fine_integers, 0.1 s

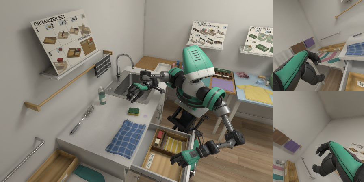R 692 -24 551, 83 2 -56, 55 11 83, 36, tips 15 21 124, 24 72 125, 6 72 125, -10 40 66, -22 40 59. L 632 326 284, 43 -36 -83, -84 18 -52, 38, tips 14 -20 125, 24 -73 125, 6 -74 125, -10 -40 66, -21 -39 60. Base. Camera 1133 580 1164, -50 -63 -59, -79 62 1
69172,-2378,55147,15147,17185,8350,3571,1473,2150,12406,2422,7237,12526,645,7205,12542,-973,3985,6602,-2151,3956,5918,63205,32591,28427,-17258,23032,-8638,3789,1444,-2029,12455,2417,-7283,12545,616,-7351,12546,-970,-4011,6596,-2120,-3889,5956,0,0,0

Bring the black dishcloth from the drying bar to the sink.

69127,-2411,55125,15147,17191,8361,3580,1483,2130,12408,2419,7242,12524,642,7209,12539,-978,3981,6559,-2138,3925,5920,65806,29669,32107,-17141,22372,-8654,3766,1453,-2011,12456,2412,-7202,12541,614,-7357,12543,-965,-4022,6640,-2073,-3896,5915,-2,-1,1
